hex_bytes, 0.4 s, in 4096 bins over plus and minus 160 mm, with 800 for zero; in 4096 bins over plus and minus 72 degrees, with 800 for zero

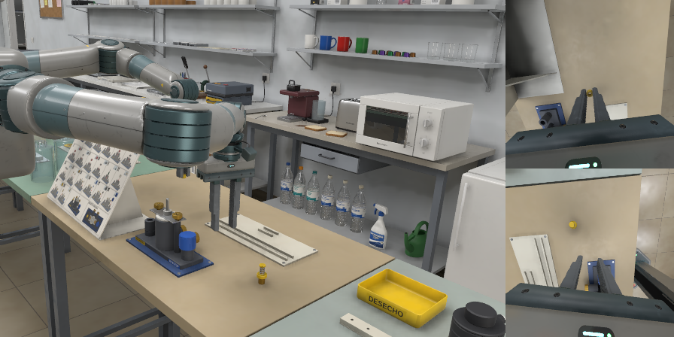R -48 453 1059, -1 100 0, -87 -1 -49, 36. L -200 449 1442, 0 100 0, 74 0 68, 15. Base. Camera 590, 1 28 96, 100 -5 0

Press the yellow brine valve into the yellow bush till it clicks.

B0661A8E77F98034BBB835724B464D800800800EDC800800800
